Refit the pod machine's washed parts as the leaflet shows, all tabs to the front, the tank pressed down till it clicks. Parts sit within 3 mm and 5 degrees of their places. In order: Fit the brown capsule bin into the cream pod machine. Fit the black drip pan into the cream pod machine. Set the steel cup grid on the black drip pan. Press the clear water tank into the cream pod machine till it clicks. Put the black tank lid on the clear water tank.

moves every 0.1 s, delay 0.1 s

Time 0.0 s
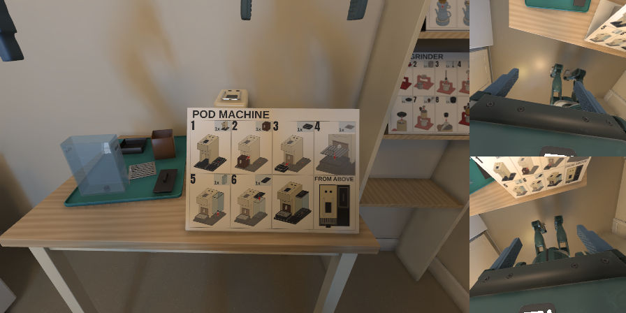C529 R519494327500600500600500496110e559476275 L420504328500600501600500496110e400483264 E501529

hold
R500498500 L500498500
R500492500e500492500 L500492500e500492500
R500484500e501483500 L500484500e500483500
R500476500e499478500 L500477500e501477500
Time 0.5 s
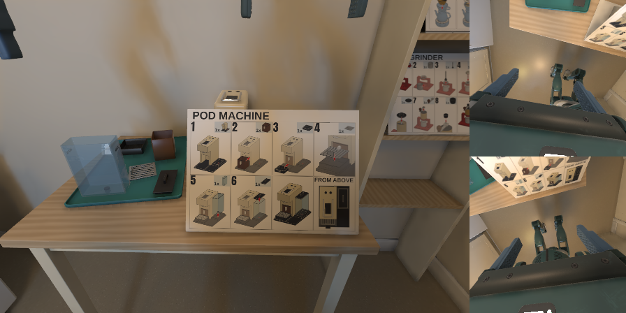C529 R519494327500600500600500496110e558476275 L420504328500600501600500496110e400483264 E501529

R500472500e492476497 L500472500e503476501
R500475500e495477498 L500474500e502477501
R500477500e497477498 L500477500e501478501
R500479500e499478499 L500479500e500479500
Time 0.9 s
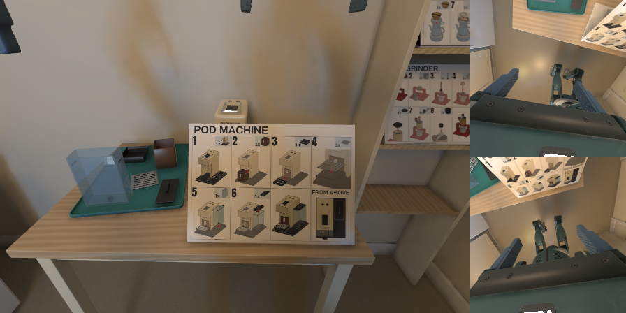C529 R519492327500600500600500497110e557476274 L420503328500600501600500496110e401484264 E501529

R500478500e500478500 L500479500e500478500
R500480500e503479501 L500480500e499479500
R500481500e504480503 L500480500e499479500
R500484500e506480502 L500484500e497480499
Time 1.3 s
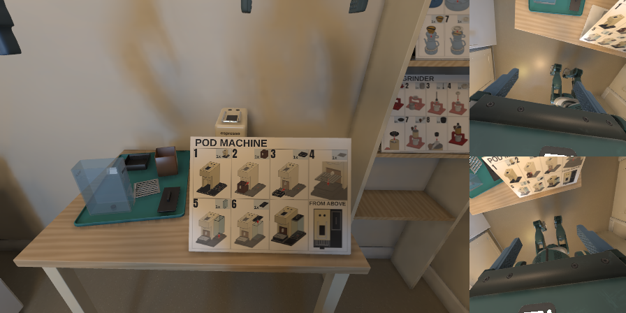C529 R519493327500600500600500497110e557476274 L420503328500600501600500496110e400484264 E501529

R500490500e506485501 L500491500e496487498
hold
hold
hold
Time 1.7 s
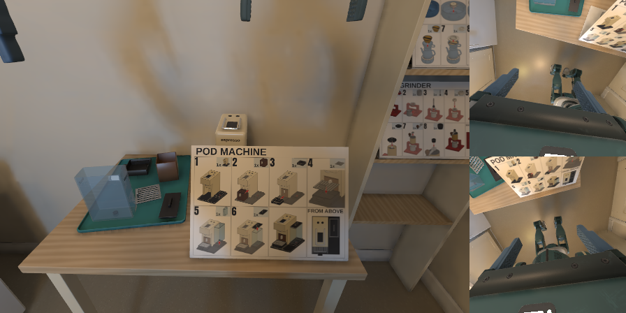C529 R519494327500600500600500497110e559476275 L420505328500600501600500496110e399483264 E501529

hold
hold
R500500500 B500501499
B501503495
B501507489
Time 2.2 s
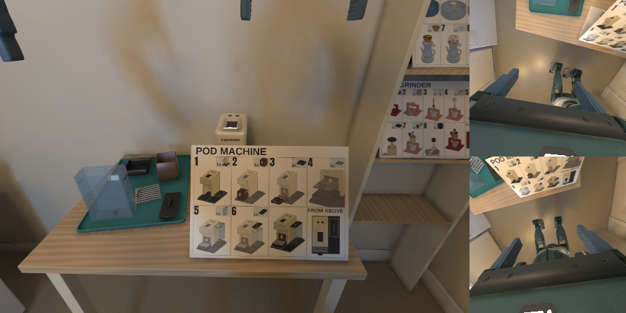C529 R519494327500600500600500497110e559476275 L420504328500600501600500496110e399483264 E501529

B502511484
B502515478
B503518474
B503521469
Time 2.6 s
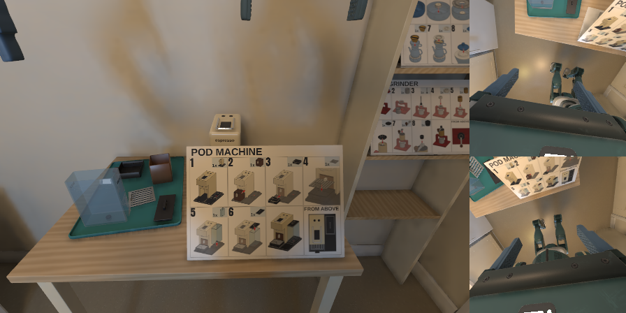C529 R519494327500600500600500496110e559476275 L420504328500600501600500496110e400483263 E501529

B504524464
B505527460
B506530455
B506532452
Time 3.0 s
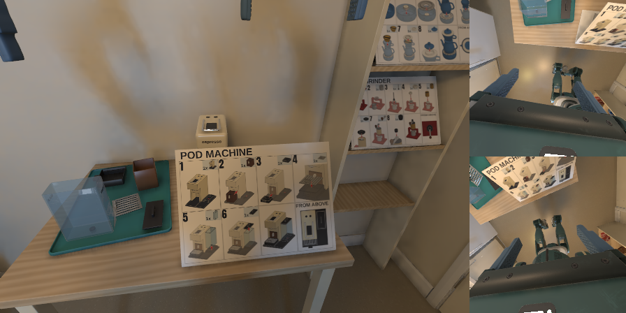C529 R519494327500600500600500496110e559476275 L420504328500600501600500496110e399483264 E501529

B507534449
B507536447
L500500500 B507537444
B507538443
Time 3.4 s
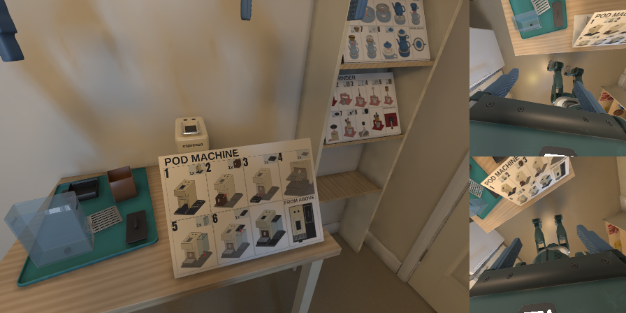C529 R519494327500600500600500496110e559476275 L420504328500600501600500496110e400483264 E501529

B508539441
B508540441
B508540440
B508540440
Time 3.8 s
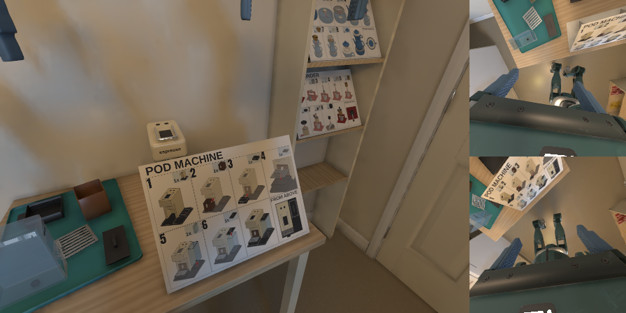C529 R519494327500600500600500496110e559476275 L420504328500600501600500496110e400483264 E501529

B508540440
B508539442
B508538444
B507536446
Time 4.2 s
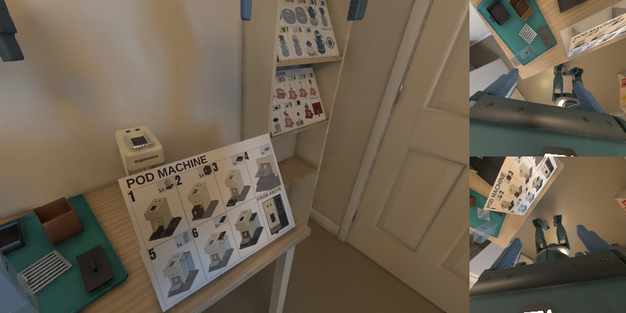C529 R519494327500600500600500496110e560476276 L420504328500600501600500496110e401483262 E501529

B506534449
B506531453
B506529456
B505527459
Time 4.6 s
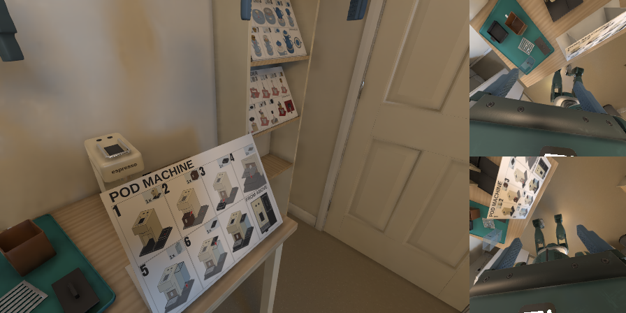C529 R519494327500600500600500496110e559476275 L420504328500600501600500496110e401483262 E501529

B504525464
B504522468
B503518473
B502514478
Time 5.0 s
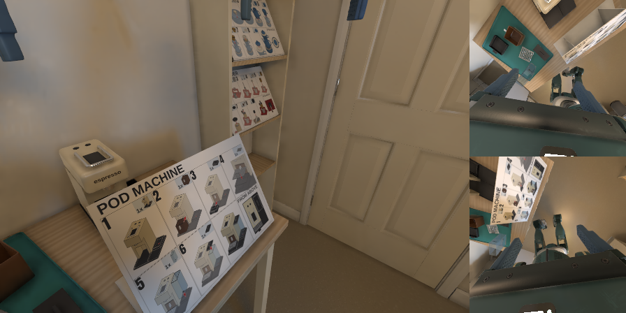C529 R519494327500600500600500496110e559476275 L420504328500600501600500496110e400483263 E501529

B502511483
B501508489
B500504494
hold
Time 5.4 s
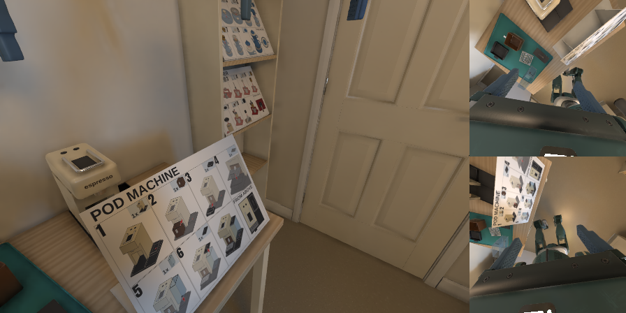C529 R519494327500600500600500496110e559476275 L420504328500600501600500496110e400483264 E501529

hold
hold
hold
hold
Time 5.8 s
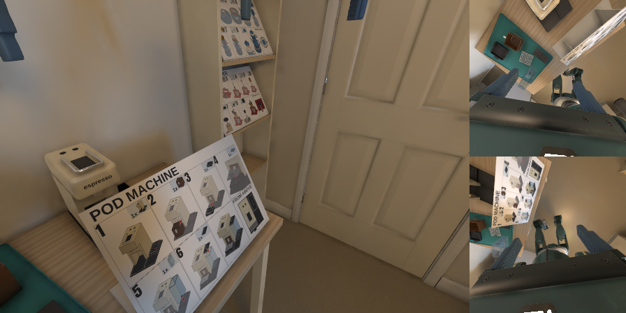C529 R519494327500600500600500496110e559476275 L420504328500600501600500496110e399483264 E501529

hold
E503501
E520505
E550512
E585521
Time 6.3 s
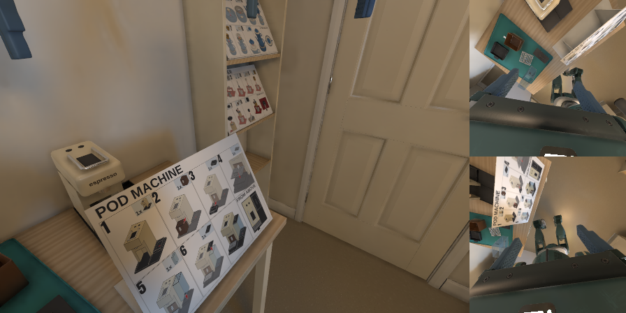C530 R525494326500600500599500490110e561475271 L426504333500600501599500489110e402483271 E505530

E614528
E630533
E630533
E613529
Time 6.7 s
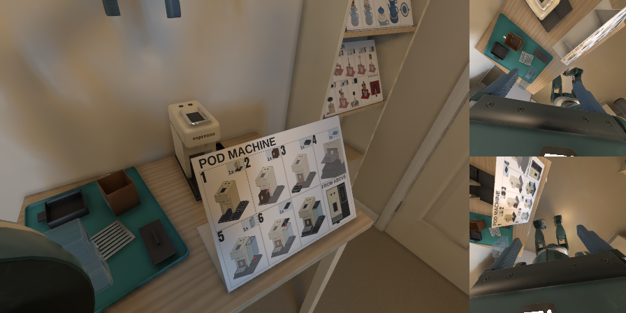C536 R562492308500600500586500449110e571474243 L475502356500600501586500449110e427481309 E530536

E582520
hold
hold
hold
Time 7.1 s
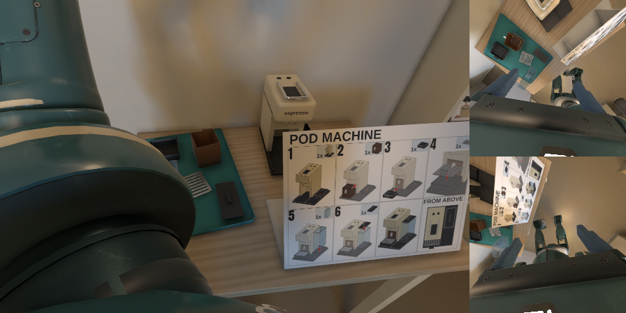C541 R583491283500600500564500423110e570472219 L517501358500600501563500423110e456480331 E550541

hold
hold
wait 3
L497499503
L491498507501501499500
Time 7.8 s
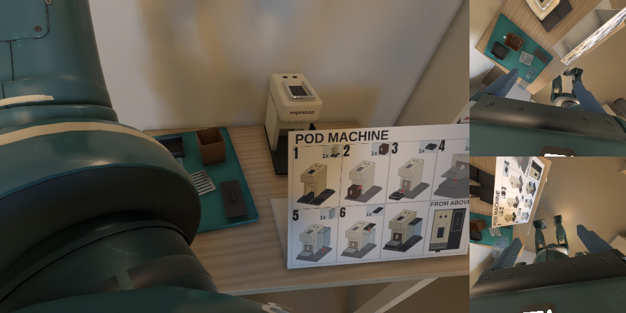C541 R583491282500600500563500422110e570472218 L519501358500600501562500422110e458480331 E550541

L483497512502501498500e487502499
L475497517502501497500e481502497
L468497522502502497500e477504497
L461498526503503496500e473507498
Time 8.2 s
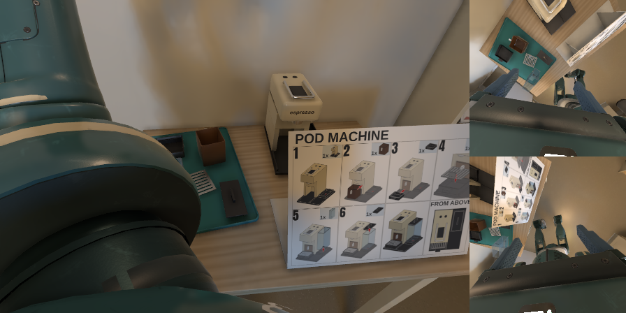C541 R583491282500600500563500422110e570472218 L509500365504600503561500421110e450481331 E550541

L454501528503504496500e469510497
L447505529503505496500e466514497
L442510529502507496500e465517498
L439516529502508496500e464522499
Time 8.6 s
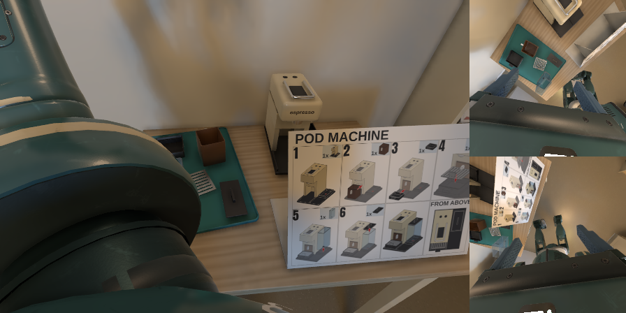C541 R583491282500600500563500422110e570472218 L488502377511599506554499416110e436487330 E550541

L438524529501510496500e464526500
L439533527501512497500e466530501
L443541525500514497500e469535502
L450549522499517497500e473539504
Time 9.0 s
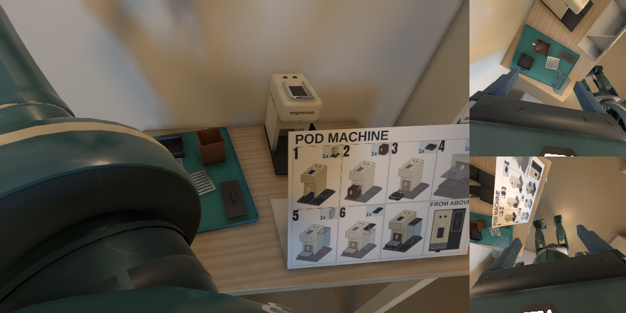C541 R583491282500600500563500422110e570472218 L466513387518598505542497409110e425496330 E550541

L459555519499520497500e478540507
L469560517499523497500e484542510
L480562515499526497500e490543511
L492562513499528498500e497540513
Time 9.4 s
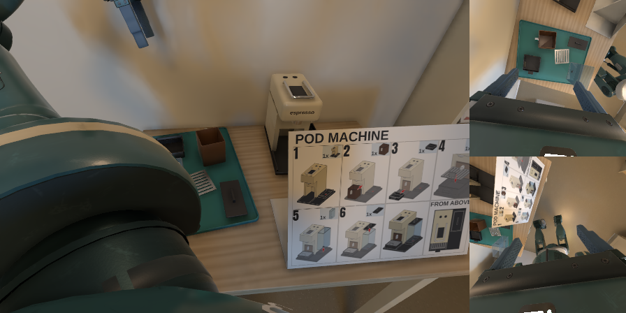C541 R583491282500600500563500422110e570472218 L450539396524597496507494400110e415517334 E550541

L503560511499530498500e503536514
L512555509500531499500e508534516
L519550508501532499500e512532517
L525543508502533499500e516527518
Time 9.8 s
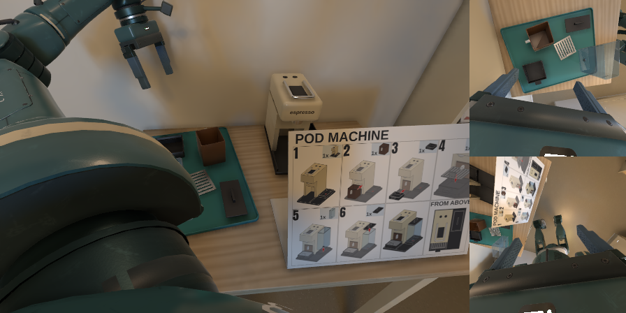C542 R583491282500600500563500422110e570472218 L453560400523596486468494405110e416529339 E550541

L528536507503532499500e519522517
L530529506504531499500e520518516
Re500500500 L530522505504529500500e520513514
L529517505504527501500e520509514
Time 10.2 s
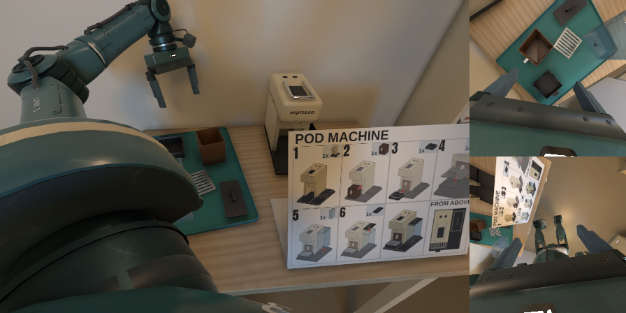C542 R583491282500600500563500422110e570472218 L466575403515597481426498432110e426540348 E550541

L528512505504526501500e519506512
L524509504503522501500e517503511
L518505504503517501500e512500507
L515503503503513501500
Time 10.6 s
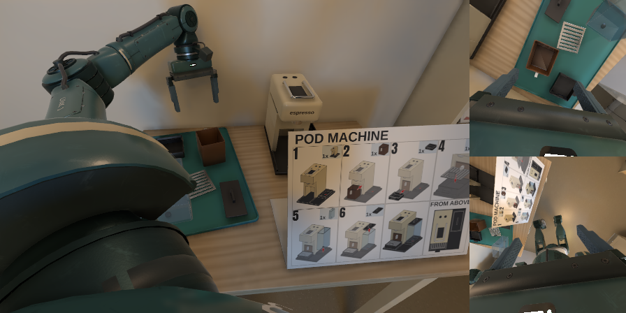C542 R583491282500600500563500422110e570472218 L476579404508598482410500457110e432542351 E550541

L511501502502510500500
L506501501501506500500
hold
L501500500
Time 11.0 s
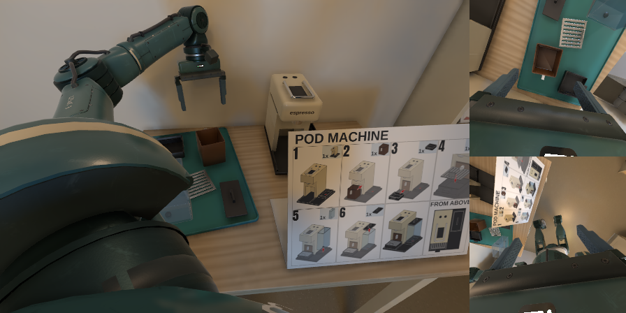C541 R583491282500600500563500422110e570472218 L480580405506598483405500469110e436542353 E550541

hold
hold
L499508504500500500460
L497517509501499500460
L496525514501499500460
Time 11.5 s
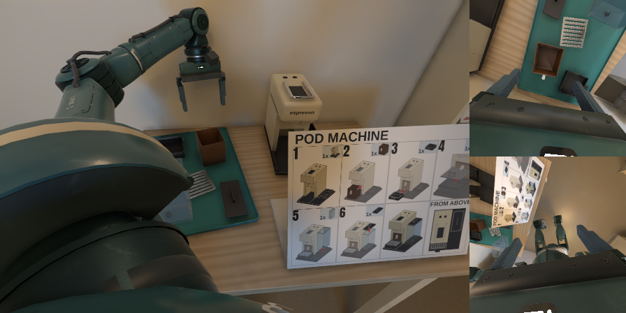C541 R583491282500600500563500422110e570472218 L480582406506598483405500469100e436542354 E550541

L495528516500500500460
L496528515500500500460
L496525513501500501460
L497520509501500501467
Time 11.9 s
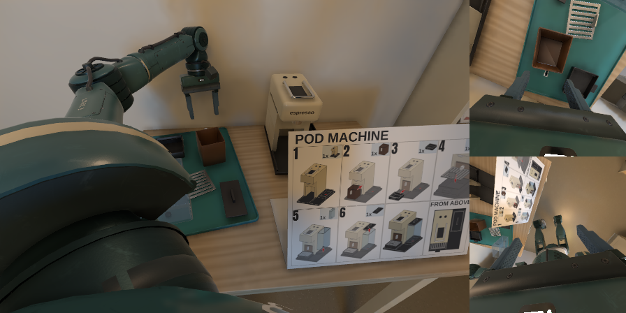C542 R583491282500600500563500422110e570472218 L478594413505599484405500468060e441545355 E550541

L498515505500500500500
L499508502
hold
L501500500
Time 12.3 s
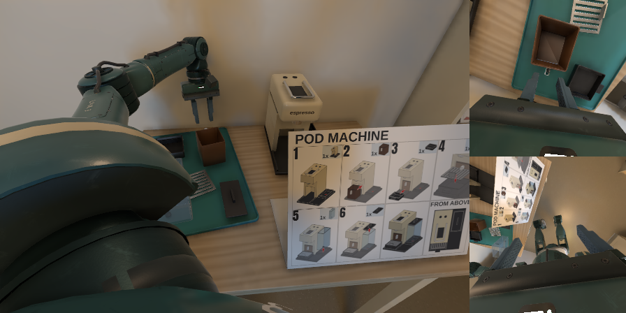C541 R583491282500600500563500422110e570472218 L477598414505599484405500468036e442547355 E550541

hold
hold
hold
L500508499
L501517499
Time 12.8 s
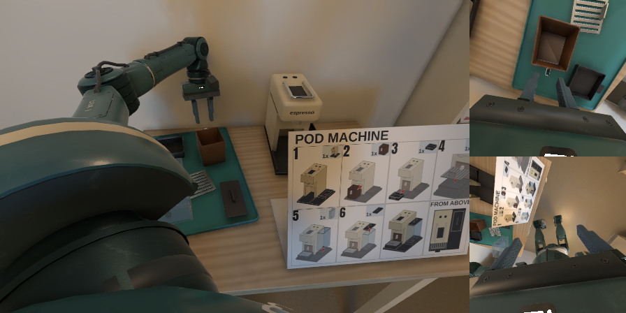C541 R583491282500600500563500422110e570472218 L478598414505599484405500468036e442547356 E550541

L501524498
L501525498
L501524498
L501522498500499499500e500502500
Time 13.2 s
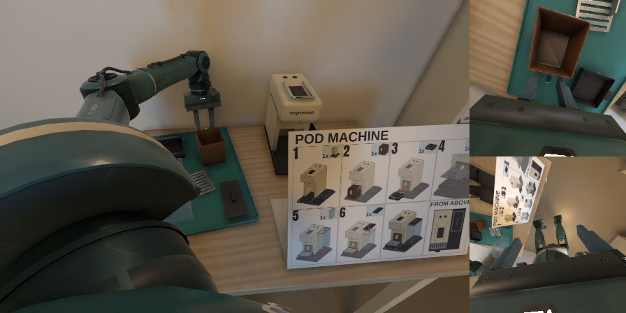C541 R583491282500600500563500422110e570472218 L478609414505599484405500468036e442550355 E550541

L501520498
L500516499
L500513498
L500509499
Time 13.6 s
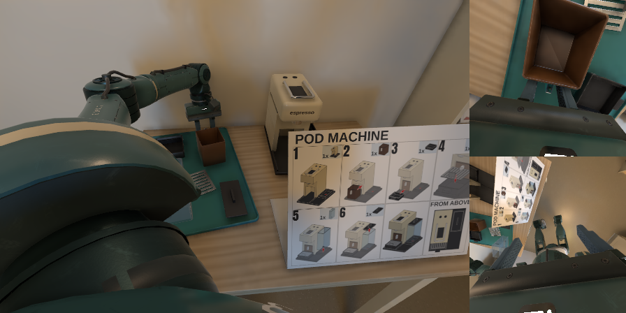C541 R583491282500600500563500422110e570472218 L478616413506598484405501467036e442550355 E550541

hold
hold
hold
L500500500500500500464
hold
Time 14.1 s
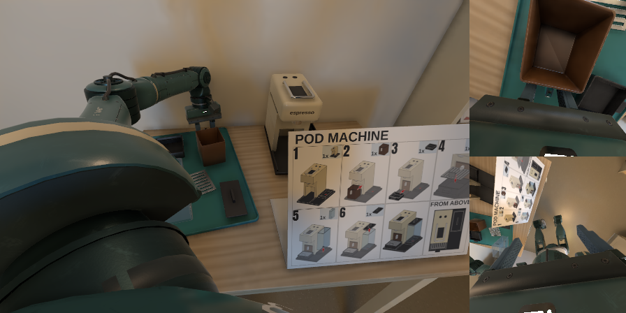C541 R583491282500600500563500422110e570472218 L478618413506598484405501468036e442551355 E550541

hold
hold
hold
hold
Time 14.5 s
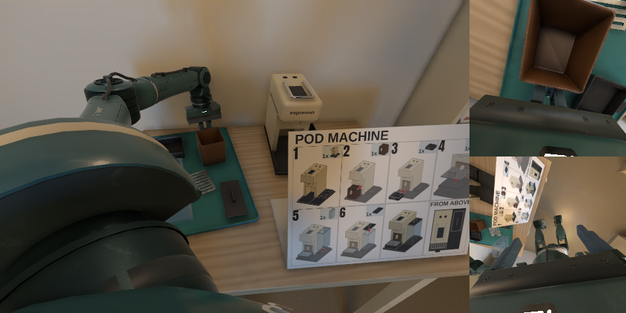C541 R583491282500600500563500422110e570472218 L478618413506598484405501468010e442551355 E550541

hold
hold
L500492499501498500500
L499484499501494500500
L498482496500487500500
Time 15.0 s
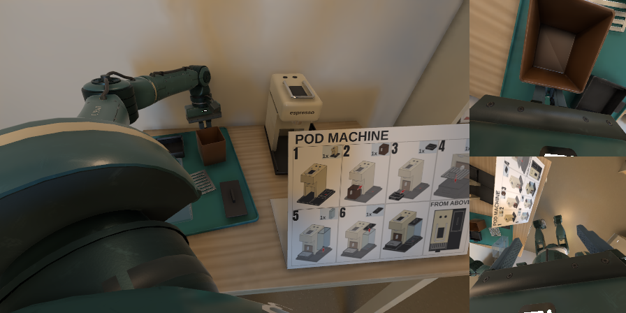C542 R583491282500600500563500422110e570472218 L478615412507599485407501464010e440550354 E550541

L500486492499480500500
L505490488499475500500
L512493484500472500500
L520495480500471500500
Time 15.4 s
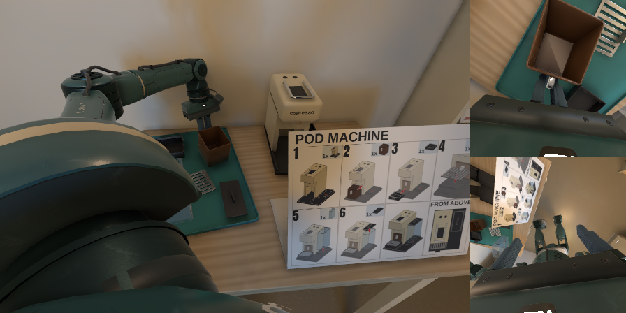C542 R583491282500600500563500422110e570472218 L479610409511599487421500439010e435547353 E550541

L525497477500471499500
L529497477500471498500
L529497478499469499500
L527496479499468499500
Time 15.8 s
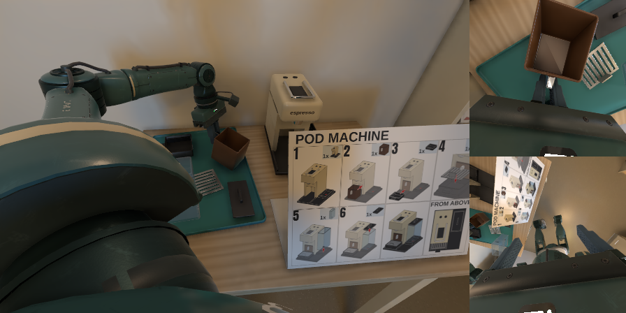C542 R583491282500600500563500422110e570472218 L489609399514599493452501412010e429544350 E550541

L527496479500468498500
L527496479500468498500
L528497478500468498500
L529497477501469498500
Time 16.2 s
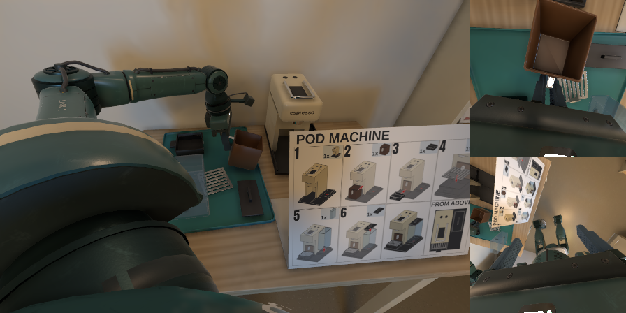C541 R583491282500600500563500422110e570472218 L500608389516599501503500400010e428544349 E550541

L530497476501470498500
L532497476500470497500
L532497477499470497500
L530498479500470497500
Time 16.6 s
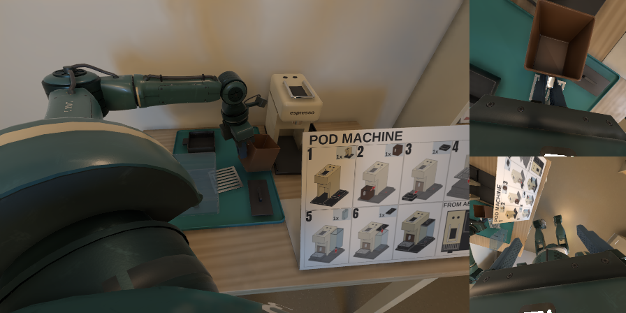C542 R583491282500600500563500422110e570472218 L511607378515598508545500411010e431546351 E550541

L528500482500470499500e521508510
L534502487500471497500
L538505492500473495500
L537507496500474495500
